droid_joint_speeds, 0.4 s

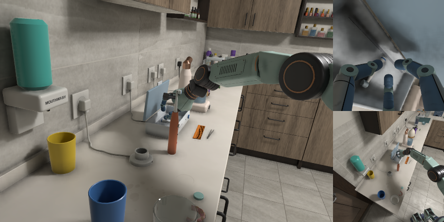R joints -4 65 35 22 30 14, 838 108 898, 65 24 -72, 72 -50 48, 25, tips 0 -21 146, 18 11 147, -18 10 147. Torso joints 246. Camera 3 549 1240, 84 -44 -33, -44 -90 7

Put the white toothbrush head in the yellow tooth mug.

[-0.01, 0.25, -0.35, -0.07, 0.09, 0.07, 0.82, 0.000, 0.000, 0.000, 0.000, 0.000, 0.000, 0.000, 0.000, 0.000, 0.000]
